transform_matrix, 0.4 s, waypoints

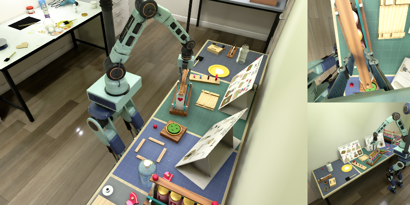R 319 338 195, 1 0 -100, 97 26 1, 28. Base. Camera 702 -795 1141, -34 63 -70, 88 48 1
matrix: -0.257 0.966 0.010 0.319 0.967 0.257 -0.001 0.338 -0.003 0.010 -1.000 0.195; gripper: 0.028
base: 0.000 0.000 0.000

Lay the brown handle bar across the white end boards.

matrix: -0.256 0.967 0.006 0.319 0.967 0.256 -0.005 0.338 -0.006 0.005 -1.000 0.193; gripper: 0.046
